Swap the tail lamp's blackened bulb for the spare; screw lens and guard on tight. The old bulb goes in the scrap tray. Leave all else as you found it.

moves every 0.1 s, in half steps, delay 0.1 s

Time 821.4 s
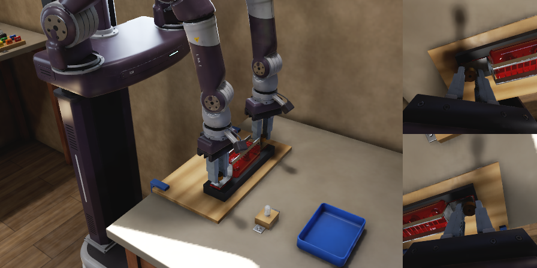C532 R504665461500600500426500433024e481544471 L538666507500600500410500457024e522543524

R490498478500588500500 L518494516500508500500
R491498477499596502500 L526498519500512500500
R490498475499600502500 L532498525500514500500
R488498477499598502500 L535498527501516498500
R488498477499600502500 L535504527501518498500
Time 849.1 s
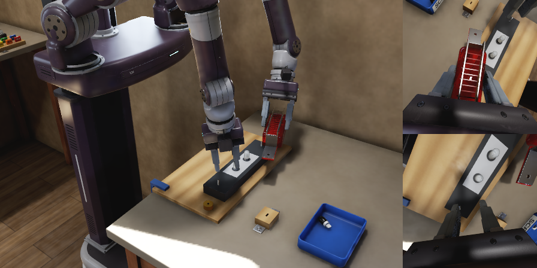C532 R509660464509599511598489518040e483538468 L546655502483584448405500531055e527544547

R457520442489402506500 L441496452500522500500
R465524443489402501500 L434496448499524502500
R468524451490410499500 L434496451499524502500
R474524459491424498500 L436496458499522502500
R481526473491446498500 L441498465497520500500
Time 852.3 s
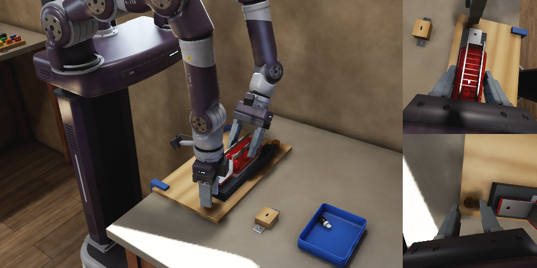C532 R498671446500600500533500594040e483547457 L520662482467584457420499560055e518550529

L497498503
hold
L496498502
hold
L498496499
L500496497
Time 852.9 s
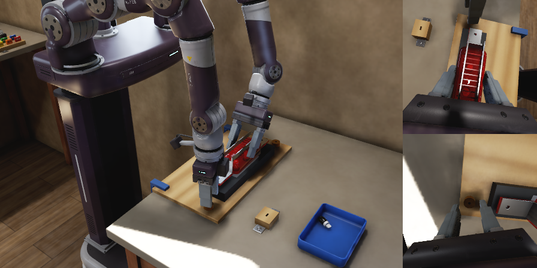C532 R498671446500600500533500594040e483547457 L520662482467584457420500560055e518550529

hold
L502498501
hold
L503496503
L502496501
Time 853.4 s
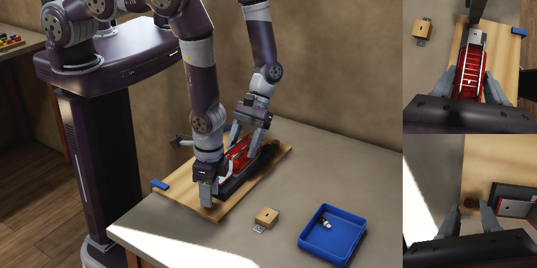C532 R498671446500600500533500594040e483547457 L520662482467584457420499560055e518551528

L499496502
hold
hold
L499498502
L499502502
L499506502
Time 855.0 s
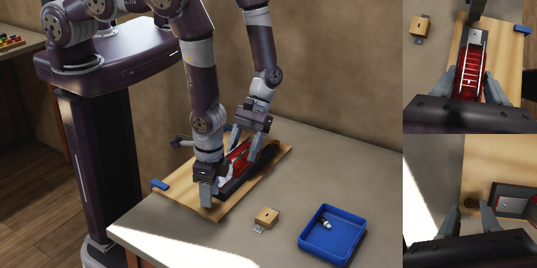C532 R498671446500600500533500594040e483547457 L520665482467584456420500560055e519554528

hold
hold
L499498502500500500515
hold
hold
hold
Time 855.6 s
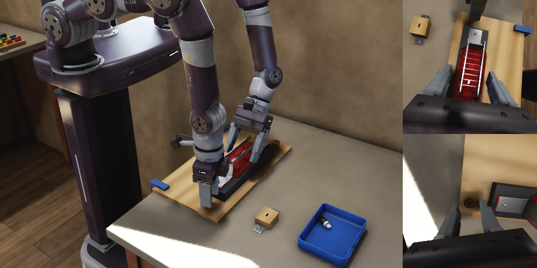C532 R498671446500600500533500594040e483547457 L520665482467584456420500560070e519553528

L499488502
L502472504
L513458516507496498497
L528452535517486499500
L546460553528472498495
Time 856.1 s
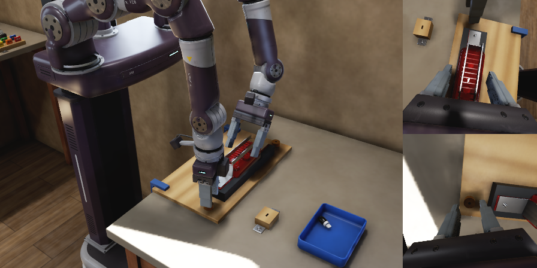C532 R498671446500600500533500594040e483547457 L521660484468585457419499559067e518548529

L563478571541460498500
L571496580548454496493
L574508585549450495500
L570522581545450491491
L564542573538454483500
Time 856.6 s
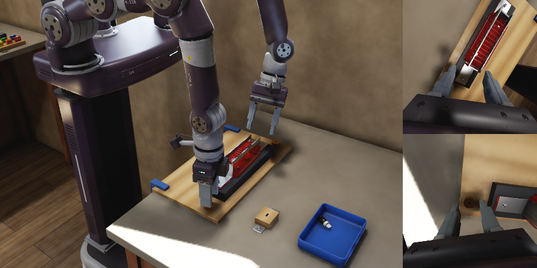C532 R498671446500600500533500594040e483547457 L538655502481596480404486524055e525537533

L554554560531460479494
L540554545523470480500
L528546529514480483500
L511536515506490490500
L503522505
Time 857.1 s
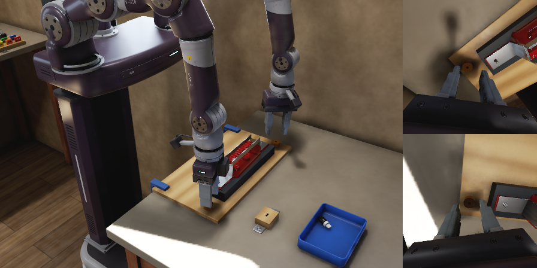C532 R498671447500600500533500594040e482547457 L551668516497600500401497489040e532545531

hold
hold
hold
R497516500500500500497 L497516500500500500496
R494532500 L497532500500498500493
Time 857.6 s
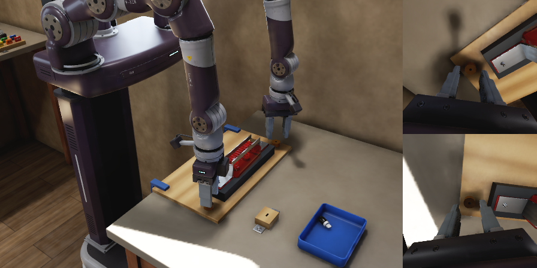C532 R498671447500600500533500594040e483547457 L552671517499600500401500488040e533548530

R494534500498500499496 L500534500
R497526500 L500526500500500497500
R499514502 L499514502
R499504502
R497498500500500500500
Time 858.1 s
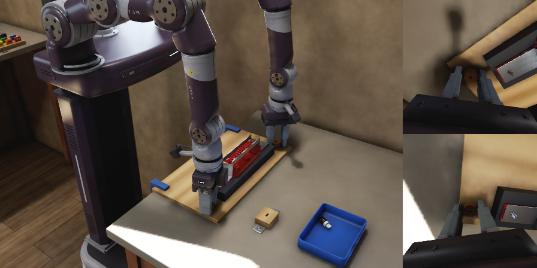C532 R498678446500600500533500594033e484554456 L552679517500600500401500487033e534554529

R497498500500500500481 L497498500500500500481
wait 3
R499498502
hold
hold
R500486500500490500500 L499492502
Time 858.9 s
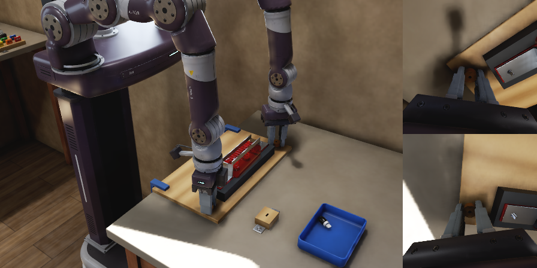C532 R498678446500600500533500594024e484554456 L551679517500600500401500487024e534554529

R500474500500474500500 L499484502
R499462502500448500500 L499478502500496500500
R497458503500426500500 L499474502500492500500
R500458503500412500500 L499466502500488500500
R502462507500404500500 L498462499500486500500
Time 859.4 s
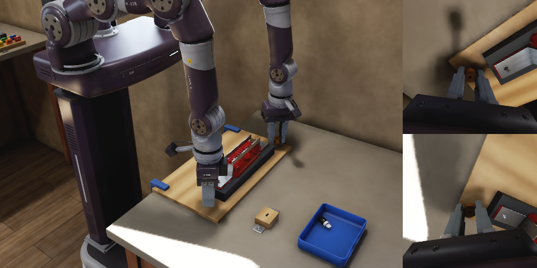C532 R498671447500600500498500600024e483547457 L552675517500600500401500485024e533551530

R504472514502400501500 L491460492500482500500
R507482519502400501500 L481462489500480500500
R510490522501400498500 L472474481500482500500
R510496525501400498500 L466488476500484500500
R509498526501400498500 L464496474500486500500
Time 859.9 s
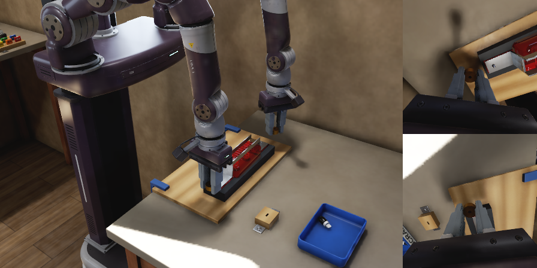C532 R500665450500600500419500559024e482542461 L548666514500600500405500469024e529542529

R509498526501400498500 L466498478500488500500
R511498528501400498500 L472498481500490500500
R511498528501400498500 L476498485500492500500
R509498523501408498500 L481502489499494502500
R507498522500416500500 L485504490499494502500
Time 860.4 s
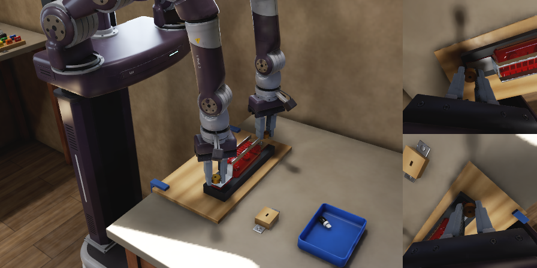C532 R503665457500600500405500470024e485542466 L540665508500600500409501459024e524542524

R507500519500432500500 L491506495
R504504514501450498500 L496508499
R502510507501472498500 L499508502
R500514503 L500506500
hold
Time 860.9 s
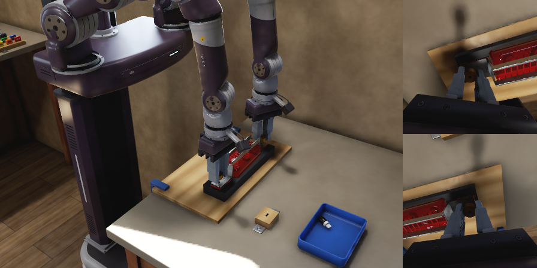C532 R505666462500600500435500424024e486543470 L538668507500600500410500456024e523544522

R497502500
hold
hold
hold
R497500497
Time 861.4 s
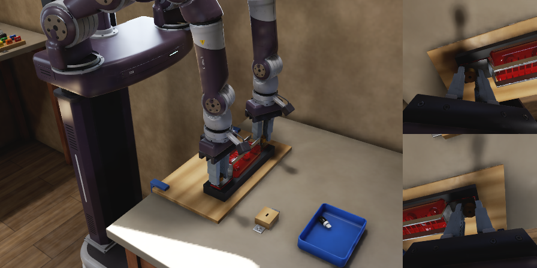C532 R505667462500600501435500424024e487544469 L538668507500600500410500456024e524544522

hold
R498500496
R500500497
R501500498
R500500500
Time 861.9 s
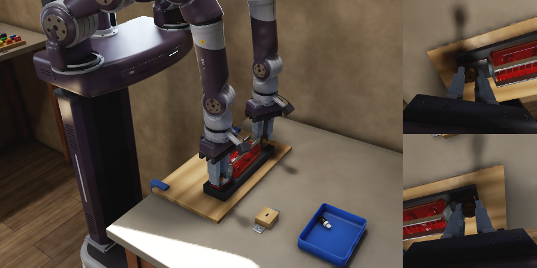C532 R505667462499600501435500424024e486544469 L538668507500600500410500456024e524544522

R499500502498500499500
hold
R496500502
R494498500
R496498499
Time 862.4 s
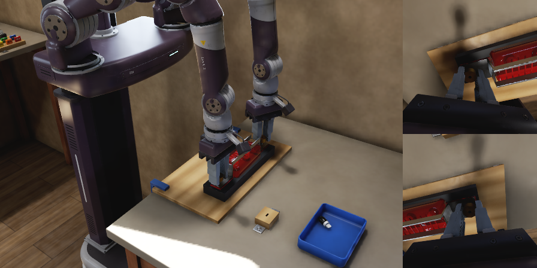C532 R504668462500600500435500424024e487544470 L538668507499600500410500456024e524544522

R495498496
hold
R497498497
R498498499
hold
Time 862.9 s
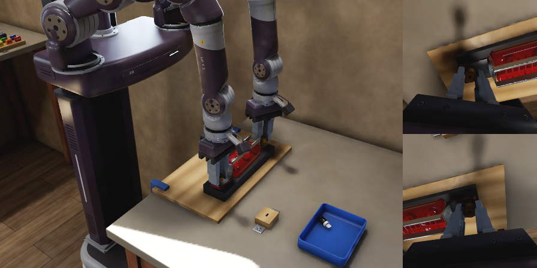C532 R505668462500600500435500424024e487544469 L539668507500600500410500456024e524544522

hold
R498500499 L497500500
R498502499 L497502500
R498504499 L499504502
R497504500500506500500 L499504502500506500500
R497502500500532500500 L500502500500532500500
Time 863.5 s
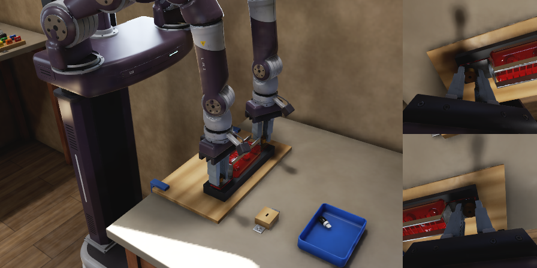C532 R505668462500600500435500424024e487545470 L538669507500600500410500456024e524545522

R498500499499564502500 L498500499500564500500
R498500499499590502500 L498500499500590500500
R498500499499606502500 L498500499499606502500
R498500499499612502500 L498500499499612502500
R498500499499612502500 L498500499499612502500
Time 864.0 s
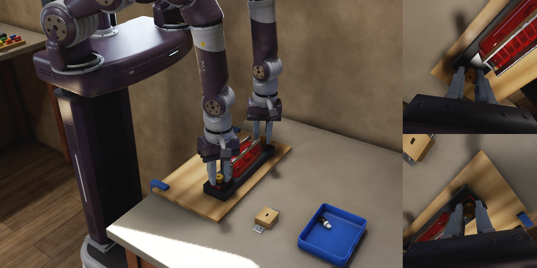C532 R505669462500600501403500477024e487545470 L539669507500600500402500518024e524545522

R498500499499612502500 L498500499497612503500
R497500497499612502500 L497500500497614503500
R497500497499610502500 L497500500499612502500
R496500499499612502500 L497500500499612502500
R496500499499612502500 L497500500499612502500
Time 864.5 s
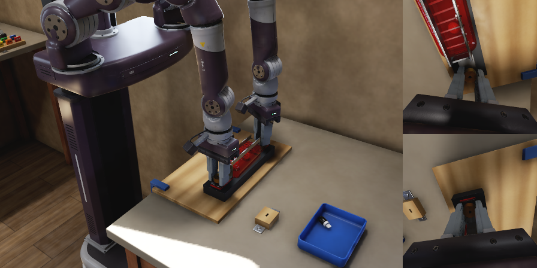C532 R505669462501600500431500572024e487545470 L539669507500600500466500594024e524545522

R497500500500612503500 L497500500499612502500
R497500500502612501500 L497500500499612502500
R497500500500614500500 L497500500499614502500
R497500500499612502500 L496500502499612502500
R497500500499612502500 L497500503499610502500
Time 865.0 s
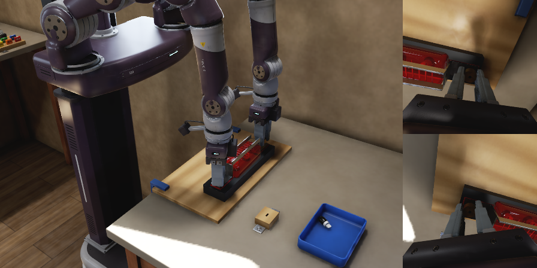C532 R505669462501600500528500596024e487545470 L539669507500600500565500576024e524545522

R497500500500612500500 L497500503499612502500
R497500500500612500500 L497500503499612502500
R497500500499612502500 L499500502499612502500
R497500500499612502500 L499500502500612503500
R497500500499612502500 L499500502500612503500
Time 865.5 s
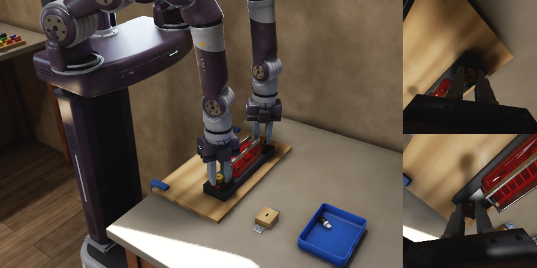C532 R505669462500600500597500525024e487545470 L538669507500600500599500483024e523545522

R497500500499610502500 L499500502499612502500
R497500500499612502500 L499500502499614502500
R497500500499612502500 L500500503499612502500
R497500500499612502500 L500500503499612502500
R497500500500610500500 L499500502499610502500
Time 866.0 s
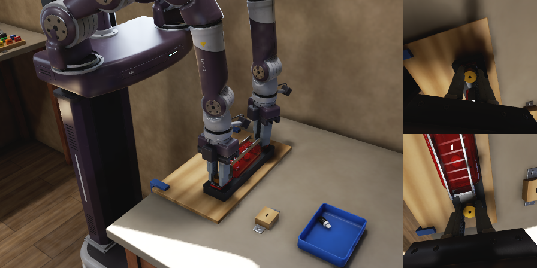C532 R505669462500600500570500429024e487545470 L538669507500600500535500406024e523545522

R497500500500600500500 L499500502500598500500
R497500500499582502500 L500500500500580500500
R497500500500548503500 L500500500499548502500
hold
R498500499500502500500 L500500500500502500500
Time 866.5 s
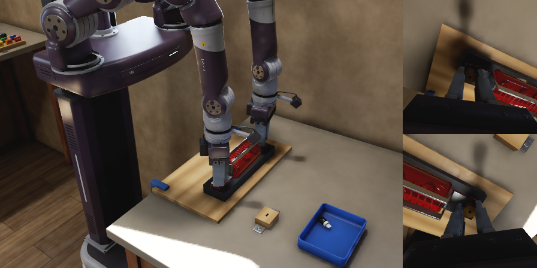C532 R505669462500600500499500400024e487545470 L538669507500600500458500409024e523545522

hold
hold
R500498500500500500500 L500498500500500500500
hold
hold
